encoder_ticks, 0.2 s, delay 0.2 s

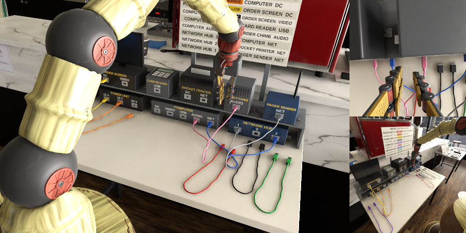R joints -10 33 20 68 3 48 -14, 776 136 176, 18 7 -98, 37 -93 0, 21. Torso joints 171. Base. Camera -83 -434 682, 62 60 -51, 71 -70 3
1939,2423,2275,2824,2081,2592,1886,21,171,0,0,2048

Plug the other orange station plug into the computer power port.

1845,2374,2298,2879,2048,2559,2050,36,171,0,0,2048
